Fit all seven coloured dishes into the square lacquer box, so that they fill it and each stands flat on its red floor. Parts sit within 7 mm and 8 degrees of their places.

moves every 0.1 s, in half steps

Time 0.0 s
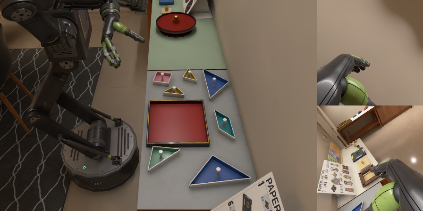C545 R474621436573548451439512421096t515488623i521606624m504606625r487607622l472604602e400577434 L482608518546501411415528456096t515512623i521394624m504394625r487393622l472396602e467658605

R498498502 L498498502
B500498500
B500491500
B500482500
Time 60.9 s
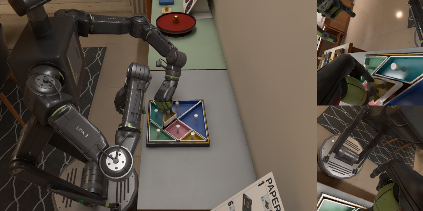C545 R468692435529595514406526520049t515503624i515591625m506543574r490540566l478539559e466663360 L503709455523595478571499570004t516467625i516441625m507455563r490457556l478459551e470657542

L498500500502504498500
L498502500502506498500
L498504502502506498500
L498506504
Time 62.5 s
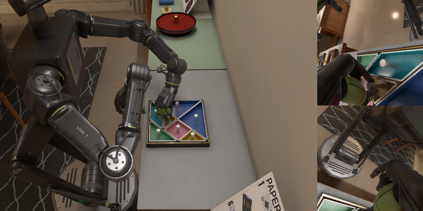C545 R468692435529595514406526520049t515503624i515591625m506543574r490540566l478539559e466663360 L503717455523595478573497568004t516467625i516441625m507455563r490457556l478459551e470662540

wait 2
Lt500496499i501504499
L496496502t500499500i500501500
Lt500502500i500498500
L498494502t500504500i499496500
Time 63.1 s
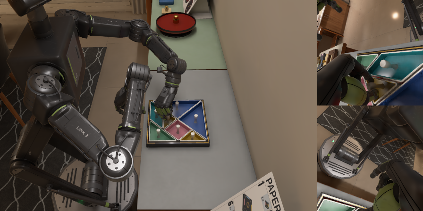C545 R468692435529595514406526520049t515503624i515591625m506543574r490540566l478539559e466663360 L502717455523595478573497568006t516469625i516440626m507455563r490457556l478459551e470661540

L498484502t500509499i499491499m500500502r500501502l500501501
L498470502t500507500m500503504r500503503l500502505
L494448508500496500500t500504500m500501507r500502506l500501504e503470516
L487430519500488500500t499504500i500495500m500500504r500501504l500501503e498460534
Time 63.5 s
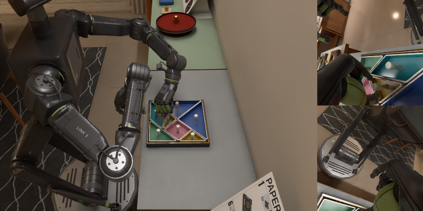C545 R468692435529595514406526520049t515503624i515591625m506543574r490540566l478539559e466663360 L502711455524595479573497569017t515476625i515431625m507457567r490460559l478460554e470658542

L471438546498478500500t499514500i500484501m500499505l501501504e480468567
L458456570498472500500t500521500i500479501m499500505r500500502l501501504e458478594
L451468577498468500500t500517500r500500502l501500504e448484595
L453472573496466500500m500500503r500500502l500500502e440480592
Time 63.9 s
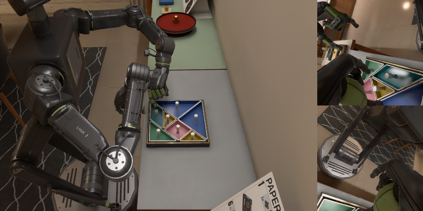C545 R468692435529595514406526520049t515503624i515591625m506543574r490540566l478539559e466663360 L495700468528594483558498582045t515494625i515411626m506457573r490460563l479461559e463652560

L454476571496466502500i500498499r500500502
L456474569496466502500r500500502
L454474571498466500500r500500502
L453474573498466500500
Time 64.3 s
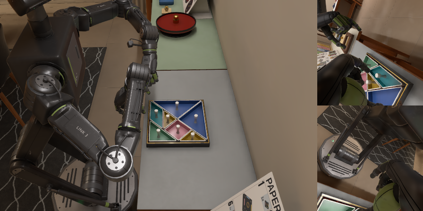C545 R468692435529595514406526520049t515503624i515591625m506543574r490540566l478539559e466663360 L487696482531594487538500593049t515497625i515409625m506457574r490460565l478461560e447648578

L456474567498474500500
L462478556498482500500
L476486537500488500500
L487492521
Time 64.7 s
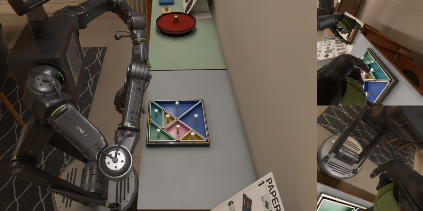C545 R468692436529595514406526520049t515503624i515591625m506543574r490540566l478539559e466663360 L478691496534594491520502598049t515497625i515409625m506457574r490460566l478461560e432645588

L493496510500498500500
hold
hold
hold
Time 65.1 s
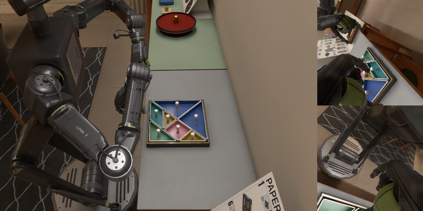C545 R468692435529595514406526520049t515503624i515591625m506543574r490540566l478539559e466663360 L477690498534594492518502598049t515497625i515409625m506457574r490460566l478461560e430644589

hold
hold
L498498498
hold
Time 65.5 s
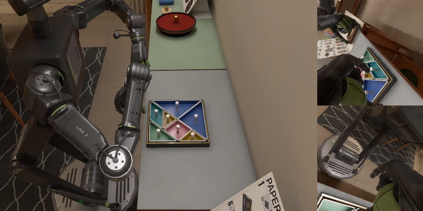C545 R468692435529595514406526520049t515503624i515591625m506543574r490540566l478539559e466663360 L477690498534594492519502598049t515497625i515409625m506457574r490460566l478461560e430644588

L498498498
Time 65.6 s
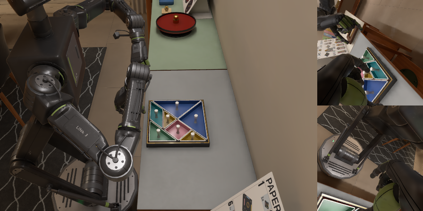C545 R468692435529595514406526520049t515503624i515591625m506543574r490540566l478539559e466663360 L477690497534594492519502598049t515497625i515409625m506457574r490460566l478461560e430644588

hold
hold
hold
hold
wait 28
done
